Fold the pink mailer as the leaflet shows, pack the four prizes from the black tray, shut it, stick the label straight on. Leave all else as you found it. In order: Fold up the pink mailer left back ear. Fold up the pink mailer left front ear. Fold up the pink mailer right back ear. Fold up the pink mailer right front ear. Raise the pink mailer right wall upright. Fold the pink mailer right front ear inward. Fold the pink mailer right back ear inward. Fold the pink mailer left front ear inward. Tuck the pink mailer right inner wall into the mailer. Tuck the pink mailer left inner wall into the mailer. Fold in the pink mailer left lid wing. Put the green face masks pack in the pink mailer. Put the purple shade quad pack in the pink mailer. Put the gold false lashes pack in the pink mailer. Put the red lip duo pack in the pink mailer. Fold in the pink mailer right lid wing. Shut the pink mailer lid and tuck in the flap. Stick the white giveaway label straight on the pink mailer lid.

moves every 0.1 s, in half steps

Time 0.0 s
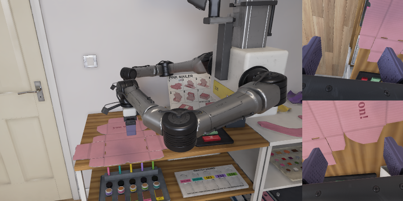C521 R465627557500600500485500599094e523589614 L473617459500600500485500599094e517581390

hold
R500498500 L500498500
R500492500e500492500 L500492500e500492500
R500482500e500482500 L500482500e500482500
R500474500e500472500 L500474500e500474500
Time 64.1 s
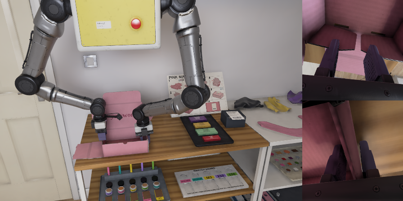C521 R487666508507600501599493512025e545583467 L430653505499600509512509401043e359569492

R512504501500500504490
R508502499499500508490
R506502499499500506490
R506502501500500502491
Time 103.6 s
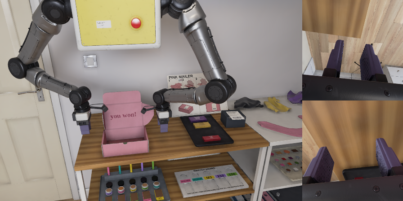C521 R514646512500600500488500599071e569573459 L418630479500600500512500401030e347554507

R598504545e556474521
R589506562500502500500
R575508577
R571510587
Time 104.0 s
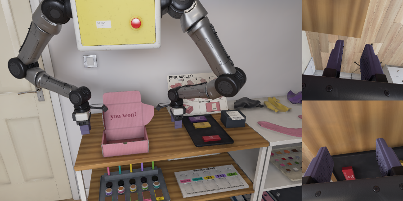C521 R531647522500600500488500599071e579568466 L418630479500600500512500401030e347554507

R566510588
R566510588
R566510588
R567510586
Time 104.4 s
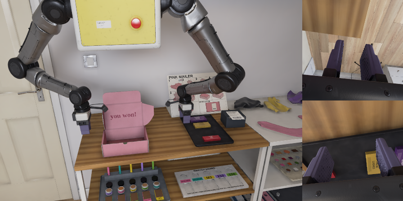C521 R547650543500600500489500599071e583568479 L418630479500600500512500401030e347554507

R565510586
R567510586
R566510588e486502563
R566510588
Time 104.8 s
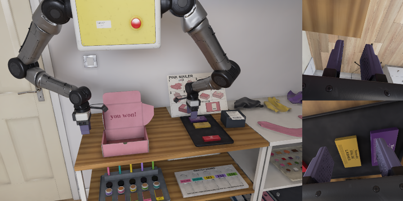C521 R562652561500600500489500599071e582567492 L418630479500600500512500401030e347554507

R565510586
R561508580
R538504550
R513502517
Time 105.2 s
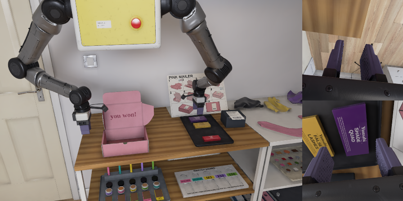C521 R573654576500600500489500599071e578566506 L418630479500600501512501401030e347554507

R500502498
hold
hold
hold
hold
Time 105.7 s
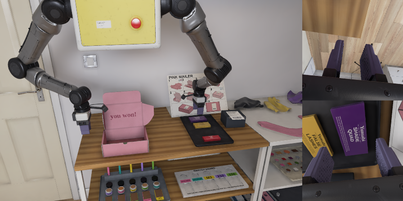C521 R573654577500600500489500599071e578566506 L418630479500600500512500401030e347554507

R502500500
hold
hold
hold
R500544500500500500495
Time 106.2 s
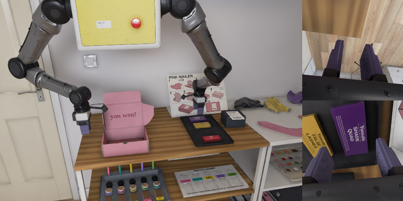C521 R574654577500600500489500599071e578566506 L418630479500600500512500401030e347554507

R502582502
R496576500
R498544500
R502522498500500498500
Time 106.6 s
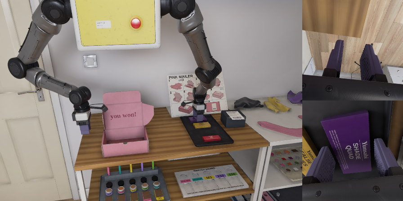C521 R574668577500600500489500599066e568569514 L418629479500600500512500401030e347554507

R500512500
hold
hold
hold
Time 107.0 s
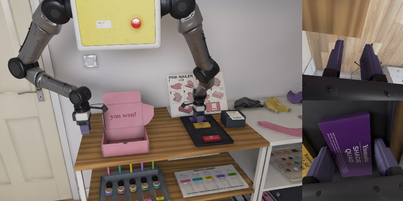C521 R574669577501600500489500599066e567569516 L418630479500600500512500401030e347554507

R498500498500500500496
hold
R500500500
hold
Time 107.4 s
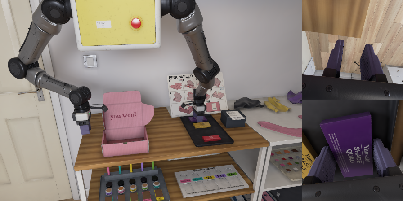C521 R574669577501600500489500599062e567569515 L418630479500600500512500401030e347554507

R500500502500500500496
hold
R500500500500500500496
hold
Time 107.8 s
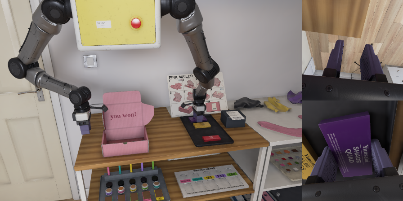C521 R574669577501600500489500599056e567569516 L418630479500600500512500401030e347554507

R500500500500500500496
hold
R500478500
R498440498
R493414487
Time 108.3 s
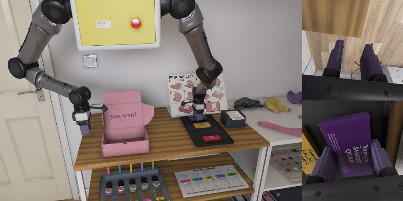C521 R573664577501600500489500599055e572569511 L417629479500600500512500401030e347554507

R474420459500500500506
R450442433
R435470416
R430486411
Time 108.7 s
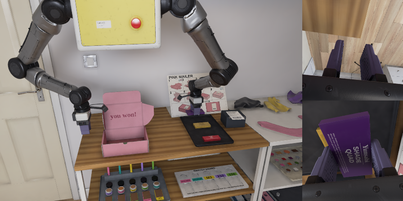C521 R565651565501600500489500599055e583566495 L418630479500600500512500401030e347554507

R428492407
R430494405
R432494408e496506433
R430494409
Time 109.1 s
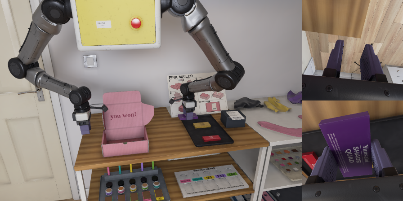C521 R550649546501600500489500599055e584567480 L418630479500600500512500401030e347554507

R428492409
R430492409
R430492409
R426494411
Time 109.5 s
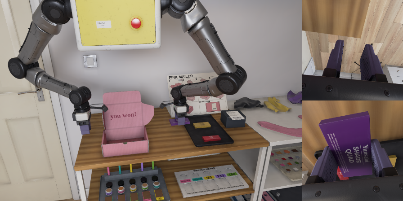C521 R535647526501600500489500599055e581568468 L418630479500600500512500401030e347554507

R419494420e463514446
R410496434500498502500e448520455
R398498453
R390500470
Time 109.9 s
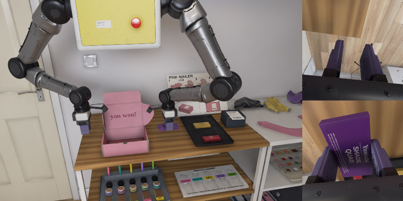C521 R516646512500600500488500599055e571572458 L418630479500600500512500401030e347554507

R385500482
R387500484
R387500486
R387500486
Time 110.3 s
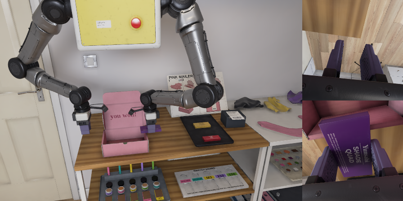C521 R492646508500600500488500599055e552579458 L418630479500600500512500401030e347554507

R385500486
R385500486
R387500486
R401498487
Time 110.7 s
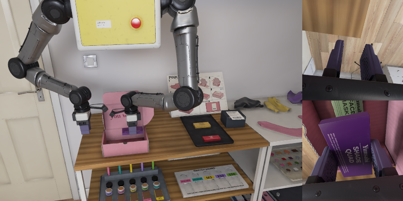C521 R467647506500600500488500599055e533583460 L418630479500600500512500401030e347554507

R442498493
R482500498
hold
hold
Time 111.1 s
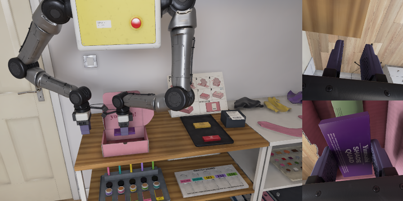C521 R460647505500600500488500599055e526583461 L418630479500600500512500401030e347554507

R502532500
R502566500
R502584500
R500578500
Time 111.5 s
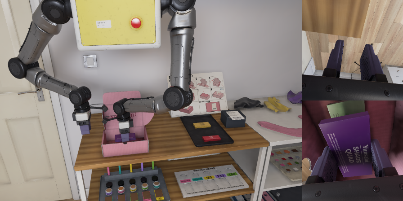C521 R460658505500600500488500599055e525584464 L418630479500600500512500401030e347554507

R500556500
R500530500
R502514500
R502508500500500500514
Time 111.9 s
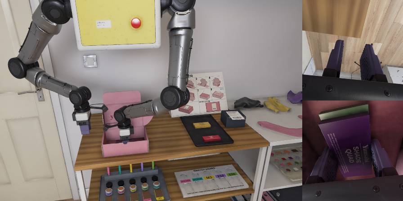C521 R460667505500600500488500599055e522584467 L418630479500600500512500401030e347554507

R500504500
hold
hold
R500492500500500500496
